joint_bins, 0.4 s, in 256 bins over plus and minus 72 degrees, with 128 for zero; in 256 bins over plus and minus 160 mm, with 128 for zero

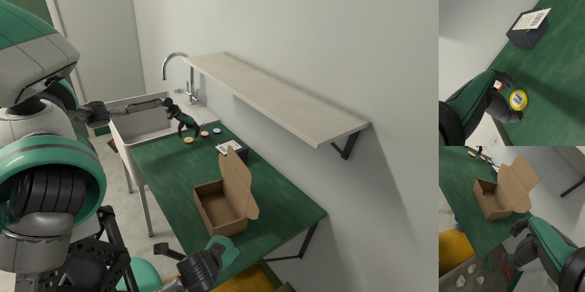R joints -34 28 41 132 72 -74 -37, 308 -354 154, 12 7 -99, 85 51 14, 47, tips 15 16 124, 24 78 125, 7 78 125, -10 40 66, -21 39 59. L joints 35 39 -22 61 64 -56 -33, 584 379 49, 0 -1 -100, -92 40 0, 67, tips 15 -5 124, 23 -88 126, 7 -88 125, -10 -40 67, -21 -39 60. Torso joints 371. Base. Camera 99 -642 807, 45 67 -59, 84 -53 5

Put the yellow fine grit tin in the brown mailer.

128 128 128 128 128 128 128 125 128 128 128 128 128 128 128 128 128 128 128 128 128 128 128 129 127 128 125 129 128 126 180 128 128 128 128 128 128 128 128 128 128 128 128 128 128 128 128 128 128 128
